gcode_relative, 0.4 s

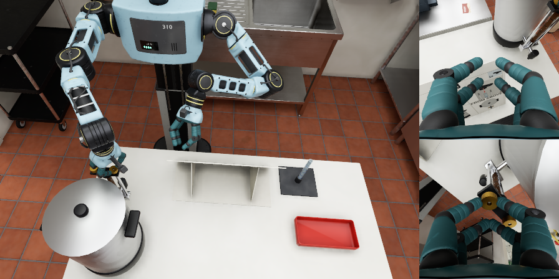R 586 -104 1201, -12 -17 -98, 80 -60 0, 17, tips 18 -16 130, 19 17 131, -19 5 126, -19 -4 126. L 485 119 1200, 67 -24 -70, -34 -94 0, 17, tips 19 17 131, 19 -17 131, -19 -17 131, -19 17 131. Base. Camera 1004 223 1984, -57 -1 -82, -6 100 3

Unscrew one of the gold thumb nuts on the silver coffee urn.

T1 G91 G1 X14.1 Y-0.2 Z-0.7 A-0.1 B0.2 C51.2 S2.0
T1 M100 (thumb) 1.0 -0.1 1.0
T1 M100 (index) 0.0 0.0 1.0
T1 M100 (middle) 0.0 1.0 1.0
T1 M100 (ring) 0.0 -1.0 1.0
T2 G91 G1 X0.0 Y0.0 Z0.0 A0.0 B0.0 C0.0 S17.7
